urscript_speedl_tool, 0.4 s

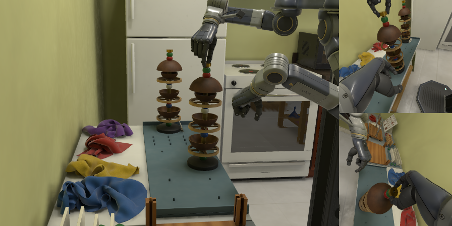R 135 198 1316, 0 100 0, -48 0 -88, 11, tips 14 29 124, 15 66 125, 6 43 70, -9 40 62, -21 40 56. L 269 347 1166, 26 91 34, 79 0 -62, 19, tips 15 -23 125, 16 -71 125, 6 -43 74, -10 -40 66, -22 -39 60. Base. Camera 601, 0 28 96, 100 -1 0

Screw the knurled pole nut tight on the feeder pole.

speedl(in_tool([0.002, 0.001, 0.001, 0.01, 0.01, 1.82]), a=5) # right
rq_move(255) # right
set_thumb([0.000, 0.000, 0.000]) # right
set_index([0.000, 0.000, 0.000]) # right
set_middle([0.000, 0.000, -0.008]) # right
set_ring([-0.001, 0.000, -0.007]) # right
set_little([-0.001, 0.000, -0.005]) # right
speedl(in_tool([0.000, 0.000, 0.000, 0.00, 0.00, 0.00]), a=5) # left
rq_move(204) # left
set_thumb([0.000, 0.000, 0.000]) # left
set_index([0.000, 0.000, 0.000]) # left
set_middle([0.000, 0.000, 0.000]) # left
set_ring([0.000, 0.000, 0.000]) # left
set_little([0.000, 0.000, 0.000]) # left
set_base([0.000, 0.000, 0.000])
